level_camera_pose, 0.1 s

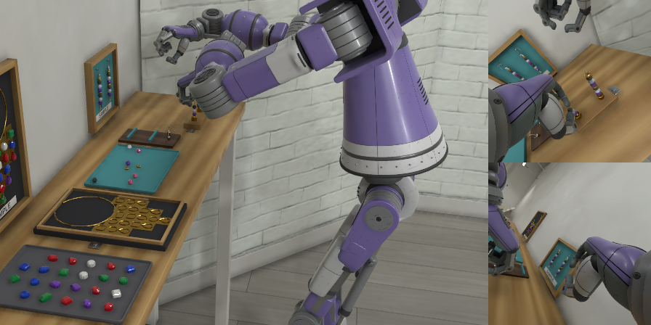R -211 574 1839, -47 74 -47, -53 -67 -52, 8, tips 17 31 106, 18 64 108, 6 43 74, -10 40 66. L -112 675 1718, 0 100 0, 94 0 -34, 7, tips 17 -31 107, 18 -60 108, 7 -44 68, -10 -41 61. Base. Camera 729, 2 44 90, 100 -4 0
R447643710453574453447433448008t500500500i500500500m500500500r500500500 L472669679500600500594500466007t500500500i500500500m500500500r500500500 B500500500

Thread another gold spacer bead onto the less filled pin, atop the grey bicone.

R447643710453574452447433448008t500499500r500500501 L472669679500600500594500466009t500501500i499498500m500501504r500501504
